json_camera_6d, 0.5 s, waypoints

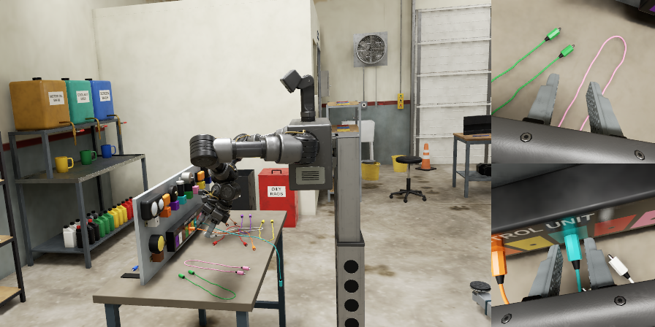R -247 309 2297, -55 79 27, 20 -18 96, 26. L -156 296 1833, -45 86 23, 15 -18 97, 33. Base. Camera 1584, -5 -98 -17
{"right": {"position": [-0.247, 0.309, 2.297], "rotation": [-0.809, -0.584, 0.062, 0.204, -0.180, 0.962], "gripper": 0.026}, "left": {"position": [-0.156, 0.296, 1.833], "rotation": [-0.880, -0.471, 0.050, 0.152, -0.180, 0.972], "gripper": 0.033}, "base": [0.000, 0.000, 0.000]}

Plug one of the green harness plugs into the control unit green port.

{"right": {"position": [-0.160, 0.276, 2.257], "rotation": [-0.881, -0.326, -0.344, -0.224, -0.352, 0.909], "gripper": 0.034}, "left": {"position": [-0.168, 0.311, 1.751], "rotation": [-0.880, -0.473, 0.048, 0.150, -0.181, 0.972], "gripper": 0.033}, "base": [0.000, 0.000, 0.000]}
